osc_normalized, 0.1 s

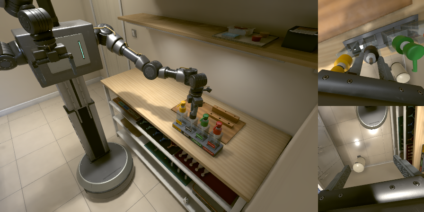R 373 -103 510, 0 0 -100, 0 100 0, 110. L 671 450 192, 0 0 -100, 84 -54 0, 35. Base. Camera 1110 -192 819, -60 51 -61, 66 75 -2

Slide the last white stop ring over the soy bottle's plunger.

[0.000, 0.000, 0.000, 0.000, 0.000, 0.000, -1.00, 0.001, 0.000, 0.026, 0.000, 0.000, 0.000, 0.36, 0.000, 0.000, 0.000]
